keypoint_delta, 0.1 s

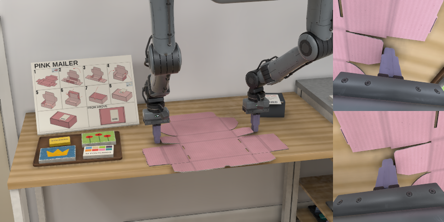R 335 826 1861, 0 100 0, -98 0 -21, 0. L -57 827 1776, 0 100 -1, -98 0 -21, 0. Base. Camera 1585, -1 37 93, 100 2 0

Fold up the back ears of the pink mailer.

R492503498503501501494501499 L508503501495501500504501502 B500500500
